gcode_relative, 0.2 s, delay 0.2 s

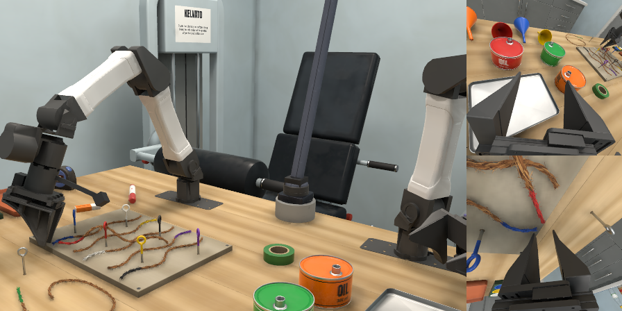R 493 -310 830, 32 -13 -94, 79 59 18, 28. L 296 380 920, 77 -57 -30, -55 -82 15, 75. Camera 1006 501 1208, -80 -55 -22, -57 82 1

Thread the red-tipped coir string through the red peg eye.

T1 G91 G1 X2.4 Y-2.1 Z20.0 A0.5 B-1.7 C0.3 S39.1
